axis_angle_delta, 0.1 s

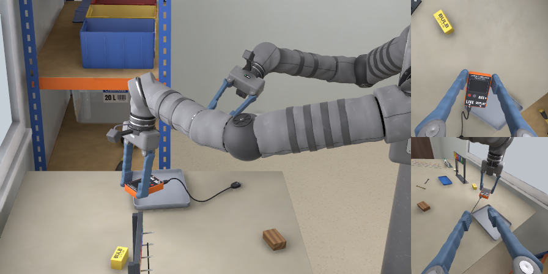R 562 -92 209, 29 87 -40, 94 -17 31, 40. L 699 183 105, 9 12 -99, 84 -54 1, 54. Camera 99 1552 984, 26 -86 -44, -95 -30 3

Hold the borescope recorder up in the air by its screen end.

right position: 2.0 0.3 -1.1; rotation: 0.79 0.53 -0.29 10.2
left position: -1.1 -4.3 4.0; rotation: 0.02 0.10 0.99 5.0; gripper: 4.2
